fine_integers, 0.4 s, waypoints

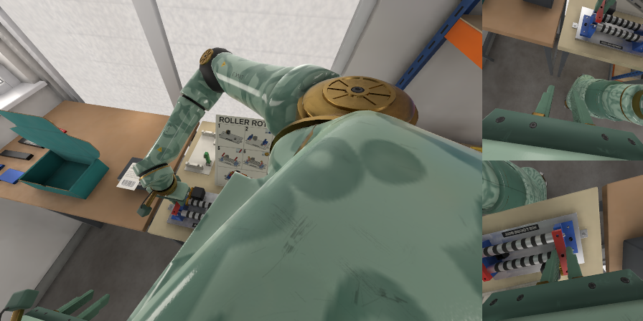R 364 -146 96, 1 0 -100, 95 32 1, 15. L 339 144 154, 16 -45 -88, -94 -33 0, 32. Base. Head -60 55. Camera 61 -62 671, 29 -49 -82, -86 -50 0
36438,-14587,9616,18312,25435,95,1488,33856,14414,15357,22783,-16200,5884,3204,0,0,0,-10428,9618

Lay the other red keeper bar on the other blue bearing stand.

36322,-14583,8707,18334,25462,-23,0,33854,14410,15362,22803,-16182,5900,3204,23,4,3,-10423,9618
